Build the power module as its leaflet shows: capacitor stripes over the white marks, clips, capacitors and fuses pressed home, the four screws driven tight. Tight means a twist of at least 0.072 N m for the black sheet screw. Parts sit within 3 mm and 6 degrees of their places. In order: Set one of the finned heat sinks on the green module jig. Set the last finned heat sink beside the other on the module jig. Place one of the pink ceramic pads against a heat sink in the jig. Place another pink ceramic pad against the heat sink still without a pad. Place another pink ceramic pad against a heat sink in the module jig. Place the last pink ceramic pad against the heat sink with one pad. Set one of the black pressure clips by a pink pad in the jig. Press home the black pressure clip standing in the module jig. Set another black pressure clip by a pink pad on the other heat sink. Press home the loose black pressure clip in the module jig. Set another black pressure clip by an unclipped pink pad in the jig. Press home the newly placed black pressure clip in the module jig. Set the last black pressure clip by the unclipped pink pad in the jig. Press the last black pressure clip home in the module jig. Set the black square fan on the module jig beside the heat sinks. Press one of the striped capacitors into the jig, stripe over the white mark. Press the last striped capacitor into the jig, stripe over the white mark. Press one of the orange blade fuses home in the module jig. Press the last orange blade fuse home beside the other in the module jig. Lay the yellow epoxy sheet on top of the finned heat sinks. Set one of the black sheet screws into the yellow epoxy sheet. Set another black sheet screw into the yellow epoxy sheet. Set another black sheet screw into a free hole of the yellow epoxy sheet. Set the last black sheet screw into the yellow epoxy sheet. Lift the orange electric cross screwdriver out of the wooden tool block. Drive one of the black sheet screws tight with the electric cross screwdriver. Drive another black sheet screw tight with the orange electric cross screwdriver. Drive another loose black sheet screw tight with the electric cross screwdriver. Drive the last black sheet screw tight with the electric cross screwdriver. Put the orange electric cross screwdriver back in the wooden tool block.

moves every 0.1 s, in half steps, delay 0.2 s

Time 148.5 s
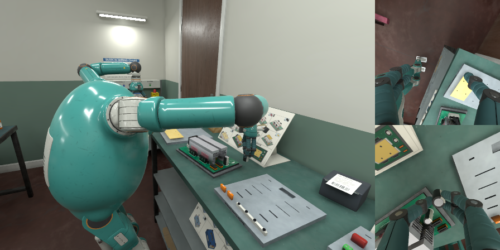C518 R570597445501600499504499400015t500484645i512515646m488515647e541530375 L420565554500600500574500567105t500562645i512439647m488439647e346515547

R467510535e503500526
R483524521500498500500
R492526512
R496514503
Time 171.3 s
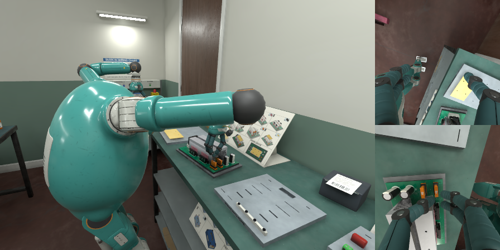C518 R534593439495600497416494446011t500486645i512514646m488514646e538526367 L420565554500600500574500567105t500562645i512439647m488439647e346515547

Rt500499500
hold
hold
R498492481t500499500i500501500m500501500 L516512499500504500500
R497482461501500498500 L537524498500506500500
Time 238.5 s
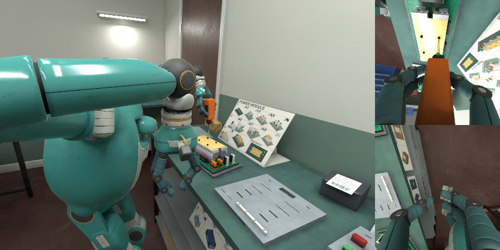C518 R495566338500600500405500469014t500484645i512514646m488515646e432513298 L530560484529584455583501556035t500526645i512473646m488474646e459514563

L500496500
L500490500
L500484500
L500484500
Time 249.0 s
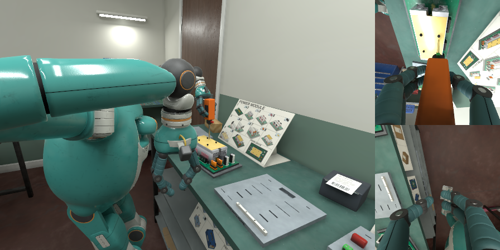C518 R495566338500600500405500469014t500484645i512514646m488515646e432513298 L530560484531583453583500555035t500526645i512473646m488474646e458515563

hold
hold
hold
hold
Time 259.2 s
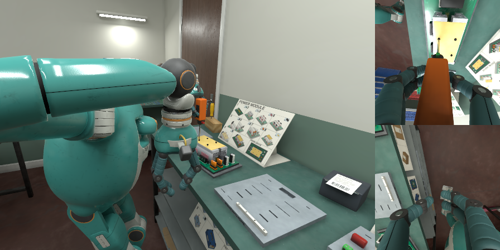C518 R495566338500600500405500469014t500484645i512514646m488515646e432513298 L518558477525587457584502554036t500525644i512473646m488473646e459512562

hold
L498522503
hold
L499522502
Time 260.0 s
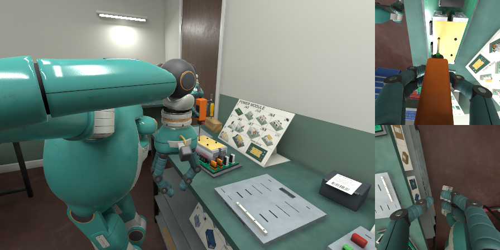C518 R495566338500600500405500469014t500484645i512514646m488515646e432513298 L518559477526586457584502554035t500525644i512473646m488473646e459512562

L499522502
hold
hold
hold
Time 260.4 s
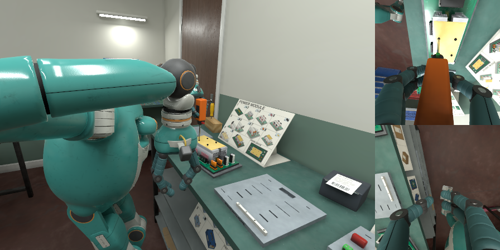C518 R495566338500600500405500469014t500484645i512514646m488515646e432513298 L518559477526586457584502554035t500525644i512473646m488473646e459512562

hold
hold
L499522502
hold
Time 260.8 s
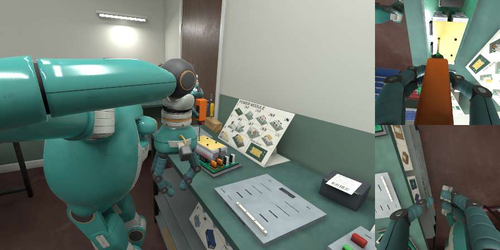C518 R495566338500600500405500469014t500484645i512514646m488515646e432513298 L518559477526587457584502554035t500525644i512473646m488473646e459512562

hold
hold
hold
hold
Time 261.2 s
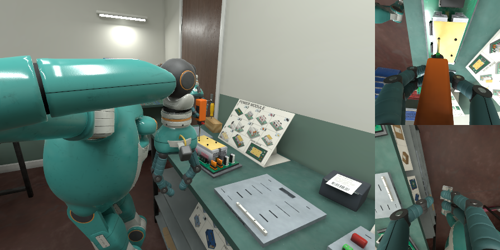C518 R495566338500600500405500469014t500484645i512514646m488515646e432513298 L518559477526587457584501554035t500525644i512473646m488473646e459512562

hold
L498520503
hold
L501522503
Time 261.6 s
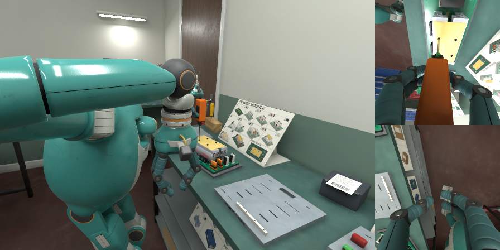C518 R495566338500600500405500469014t500484645i512514646m488515646e432513298 L518559477526587457584502554035t500525644i512473646m488473646e459512562

hold
hold
hold
hold
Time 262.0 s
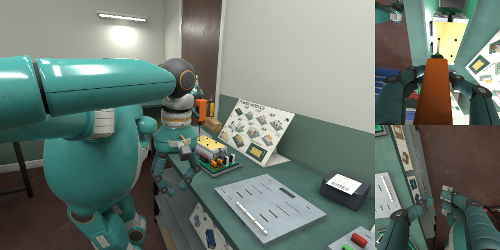C518 R495566338500600500405500469014t500484645i512514646m488515646e432513298 L518560477526587457584502554035t500525644i512472646m488473646e459512562

hold
hold
hold
hold
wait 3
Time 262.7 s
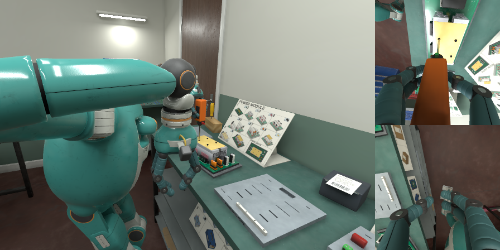C518 R495566338500600500405500469014t500484645i512514646m488515646e432513298 L518560477526586457583502556035t500524644i512471647m488472647e459512562

L499512502502500501500
L497504501502494501500
L497502501503490499500e499490497
L497500501503488499500
L499498502502490501500
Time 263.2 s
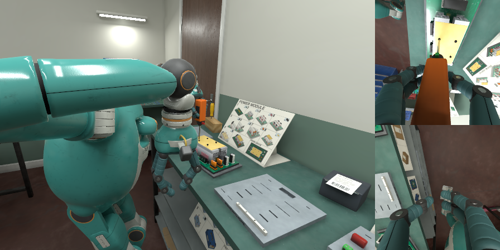C518 R495566338500600500405500469014t500484645i512514646m488515646e432513298 L518559477528587459580503561036t500524644i512471647m488472647e458512562

L500498500500492500500
L500496500501492498500
L500494500501494498500i500526491
L500494500500496500500
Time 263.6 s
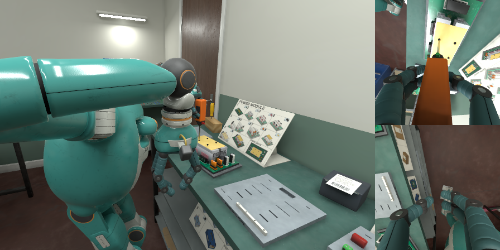C518 R495565338500600500405500469014t500484645i512514646m488515646e432513298 L518559477532587462574502567036t500525644i512472647m488472647e458511562

L500492500
hold
hold
hold
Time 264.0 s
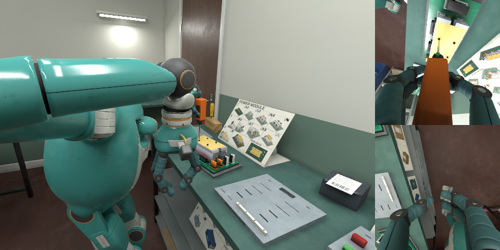C518 R495565338500600500405500469014t500484645i512514646m488515646e432513298 L518558477533587463572502570036t500525644i512472647m488472647e458510562

L503492495
L506484490500502500500
L512488481500506500500
L518496474500512500500
L527500463500516500500
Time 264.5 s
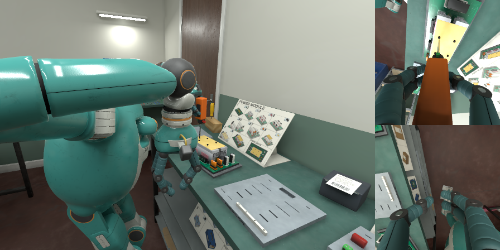C518 R495566338500600500405500469014t500484645i512514646m488515646e432513298 L519556476533587463572502569036t500525644i512472647m488472647e459510561

L532502452500520500500
L532502452500518500500
L527500460500516500500e539496470
L514498478
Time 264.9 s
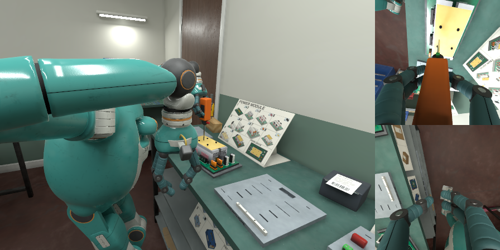C518 R495566338500600500405500469014t500484645i512514646m488515646e432513298 L523556469529587460579502562036t500525644i512472647m488472647e469510556

L503498495
hold
hold
L502506501497504501500
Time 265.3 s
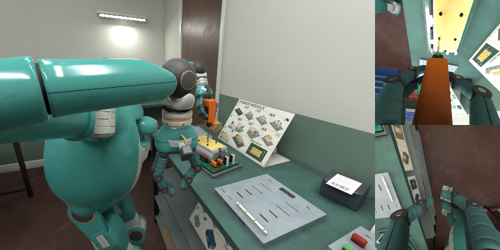C518 R495566338500600500405500469014t500484645i512514646m488515646e432513298 L528556462525587458584502554036t500525644i512472647m488472647e475509551

L501510503497506501500
L499512502
L499510502
L500512500
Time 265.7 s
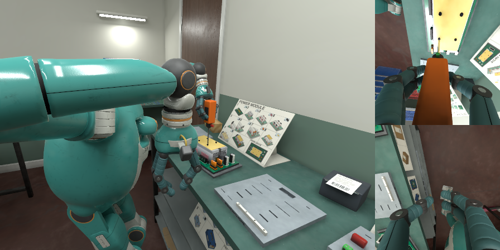C518 R495566338500600500405500469014t500484645i512514646m488515646e432513298 L528558463524587456585503552036t500525644i512472647m488472647e475511552

L500518500500500500500
L499520502
L498522503t500471487i500525492m500525492
L499522502
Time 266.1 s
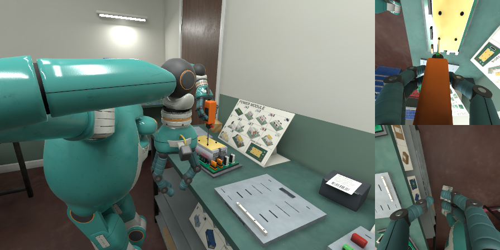C518 R495566338500600500405500469014t500484645i512514646m488515646e432513298 L528558462525586455585502552036t500525644i512472646m488473646e474511552

hold
hold
L500522504
hold
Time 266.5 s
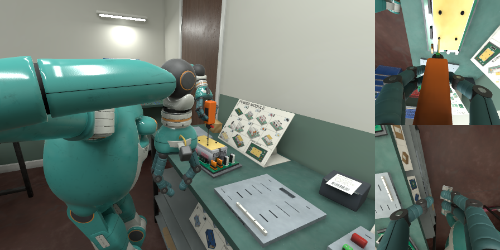C518 R495566338500600500405500469014t500484645i512514646m488515646e432513298 L528558462525586455585502552035t500525644i512472646m488472646e474511553

L499522502
L499522502
hold
hold
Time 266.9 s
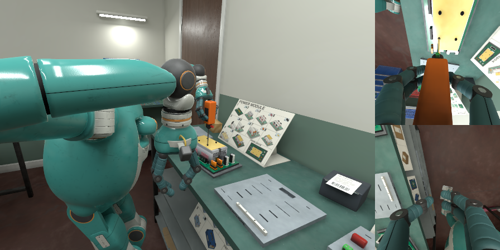C518 R495566338500600500405500469014t500484645i512514646m488515646e432513298 L528559462525586455585502552035t500525644i512472646m488472646e474512553

hold
L499522502
hold
hold
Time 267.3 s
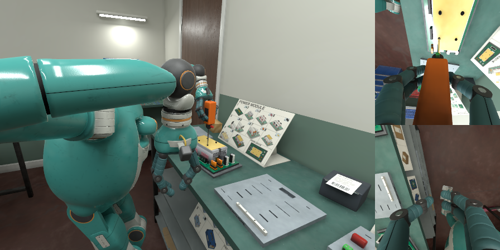C518 R495566338500600500405500469014t500484645i512514646m488515646e432513298 L528559462525586455585502552035t500525644i512472646m488472646e474512553

hold
hold
L501522503
hold
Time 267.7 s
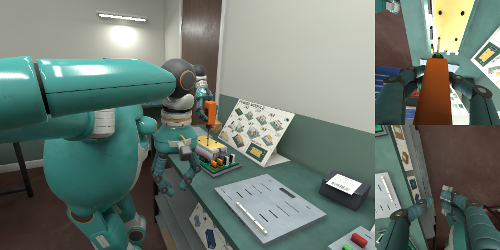C518 R495566338500600500405500469014t500484645i512514646m488515646e432513298 L528559462525586455585502552035t500525644i512472646m488472646e474512553

hold
hold
hold
hold
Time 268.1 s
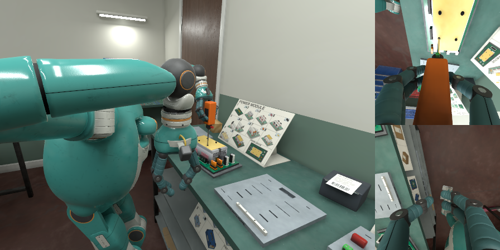C518 R495566338500600500405500469014t500484645i512514646m488515646e432513298 L528559462525586455585502552035t500525644i512472646m488472646e474512553

L498520503
L499520502
hold
hold
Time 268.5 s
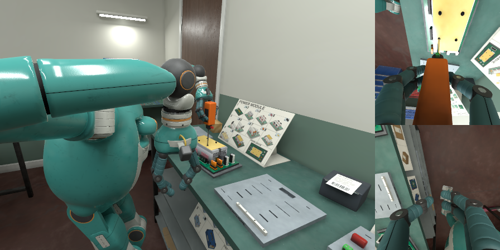C518 R495566338500600500405500469014t500484645i512514646m488515646e432513298 L528559462525586455585503552035t500525644i512472646m488472646e474512553

Lt500472488i500527491m500526491
hold
L501520503
L499520502
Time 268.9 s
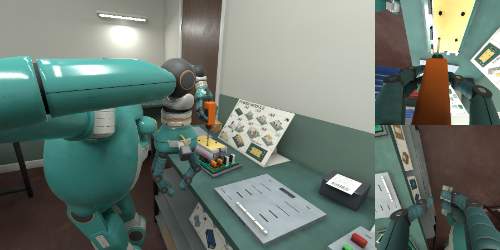C518 R495566338500600500405500469014t500484645i512514646m488515646e432513298 L528559462525586455585503553035t500524644i512471647m488472647e474512553

hold
hold
hold
hold
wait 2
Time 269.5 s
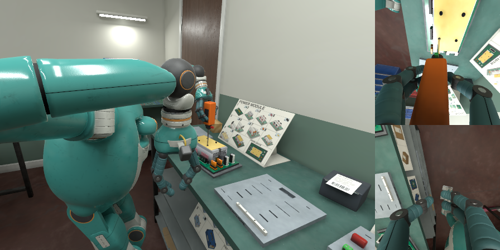C518 R495566338500600500405500469014t500484645i512514646m488515646e432513298 L528560462526586455584503554035t500523643i512470647m488472647e474512553

L499512502503502502500
L499504502503494502500
L499502502503490499500
L497500501501488498500
L497498501500490500500
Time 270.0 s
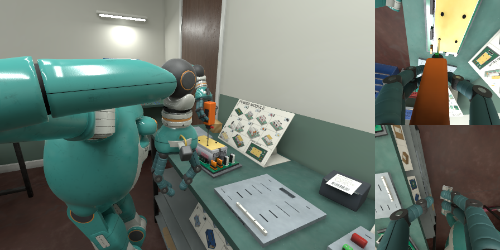C518 R495566338500600500405500469014t500484645i512514646m488515646e432513298 L528559463527586458581503559036t500524643i512471647m488472647e474511553

L500498500502492501500
L500496500501492498500
L500494500501494498500
hold
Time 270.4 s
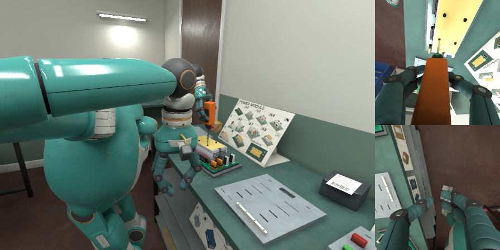C518 R495566338500600500405500469014t500484645i512514646m488515646e432513298 L527559463531587461575503566036t500524644i512471647m488472647e474510552

L500492500500498500500
hold
hold
hold
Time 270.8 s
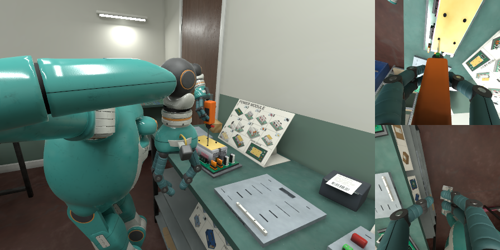C518 R495565338500600500405500469014t500484645i512514646m488515646e432513298 L527558463532587462573503568036t500525644i512472647m488472647e474509552

L503492502500502500500
L509484505500504500500
L515488509500506500500
L523498516500510500500
L533502523499516502500
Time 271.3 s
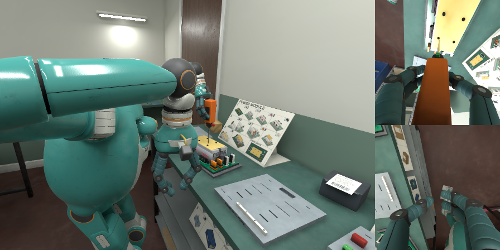C518 R495566338500600500405500469014t500484645i512514646m488515646e432513298 L528557463532586461574503567036t500525644i512472647m488472647e474509552

L542500528500518500500
L540500527500518500500
L531500522500516500500
L519500512
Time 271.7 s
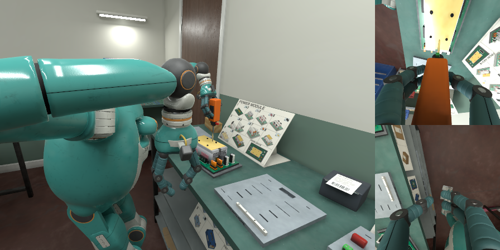C518 R495566338500600500405500469014t500484645i512514646m488515646e432513298 L535556468527587458581503558036t500525644i512472647m488472647e475512552

hold
L500498500500500500500
hold
hold
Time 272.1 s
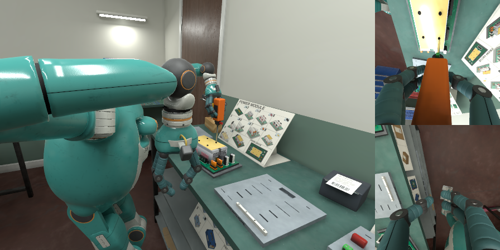C518 R495566338500600500405500469014t500484645i512514646m488515646e432513298 L540556470524587456585503552036t500525644i512472647m488472647e476514552

L500506500500504500500
L498510499500506500500
L498510499500504500500
L498510499
L500512500
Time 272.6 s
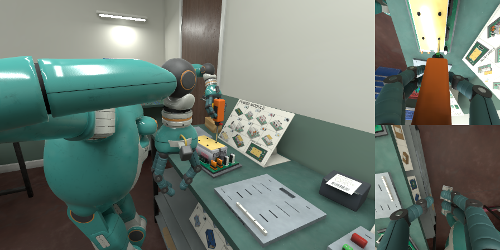C518 R495566338500600500405500469014t500484645i512514646m488515646e432513298 L540558470523587455587503550036t500525644i512472647m488472647e476514552

L499518502
L501520503
L501522503
hold
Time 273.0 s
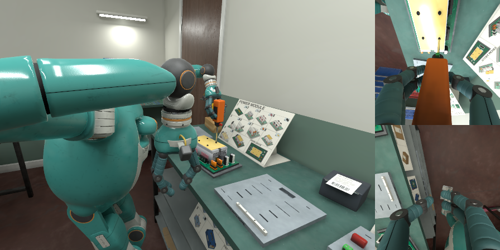C518 R495566338500600500405500469014t500484645i512514646m488515646e432513298 L540558470523586455587502549036t500525644i512472647m488472647e476515552

L499522502
hold
hold
hold
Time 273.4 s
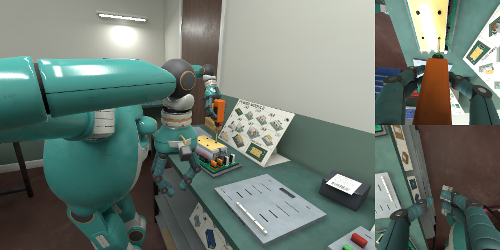C518 R495566338500600500405500469014t500484645i512514646m488515646e432513298 L540558470524586454587502549035t500525644i512472646m488472646e476515552

L501522503
hold
L498522503
hold
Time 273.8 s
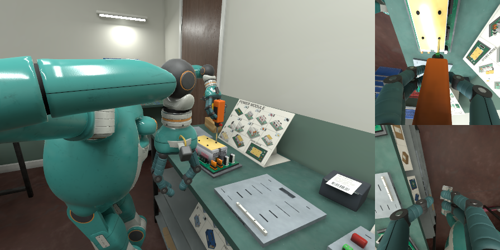C518 R495566338500600500405500469014t500484645i512514646m488515646e432513298 L540558470524586454587502549035t500525644i512472646m488472646e476515552

L499522502
hold
hold
L501522503
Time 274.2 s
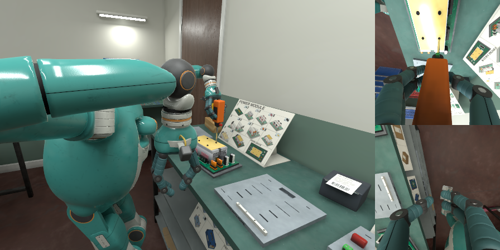C518 R495566338500600500405500469014t500484645i512514646m488515646e432513298 L540559470524586454587502549035t500525644i512472646m488472646e476515553

hold
hold
L499522502
hold
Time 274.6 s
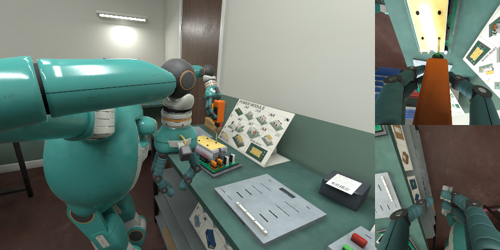C518 R495566338500600500405500469014t500484645i512514646m488515646e432513298 L540559470524586454587502549035t500525644i512472646m488472646e476515553

hold
hold
hold
hold
